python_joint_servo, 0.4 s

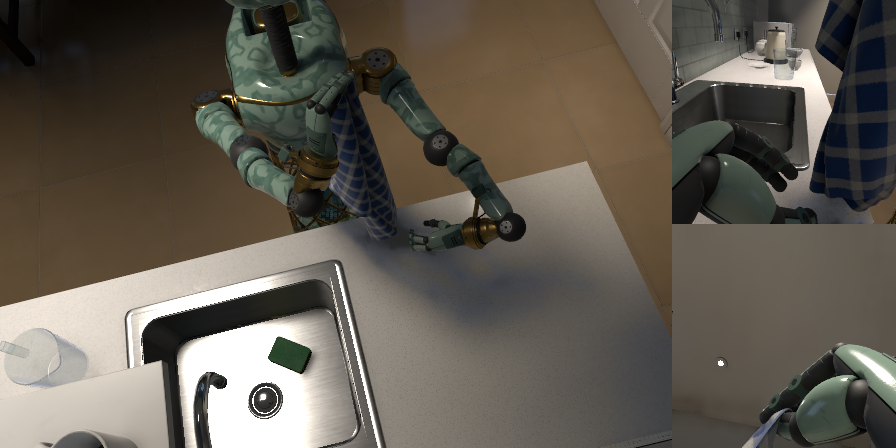R joints 116 -14 96 18 57 -78 -68, 326 86 1501, -68 70 21, 14 -15 98, 0, tips 9 36 104, 18 37 104, 2 42 107. L joints 87 25 81 10 -28 -116 -53, 408 192 1055, -66 -34 -67, -42 91 -4, 26, tips 13 -20 105, 18 -59 106, 3 -59 106. Torso joints 749. Camera 874 36 2182, -42 -1 -91, 21 97 -11
right.servo_j([2.029, -0.248, 1.678, 0.311, 1.001, -1.363, -1.186])
right.gripper.move(0.000)
right.move_thumb(0.009, 0.036, 0.104)
right.move_index(0.018, 0.037, 0.104)
right.move_middle(0.002, 0.042, 0.107)
left.servo_j([1.527, 0.442, 1.413, 0.177, -0.482, -2.029, -0.926])
left.gripper.move(0.026)
left.move_thumb(0.013, -0.020, 0.105)
left.move_index(0.018, -0.059, 0.106)
left.move_middle(0.003, -0.059, 0.106)
torso.move(0.749)

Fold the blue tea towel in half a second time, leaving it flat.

right.servo_j([2.030, -0.247, 1.678, 0.311, 1.003, -1.363, -1.181])
right.move_thumb(0.016, 0.066, 0.088)
right.move_index(0.015, 0.021, 0.094)
right.move_middle(0.005, 0.028, 0.099)
left.servo_j([1.527, 0.437, 1.407, 0.197, -0.487, -2.032, -0.942])
left.move_middle(0.003, -0.058, 0.105)
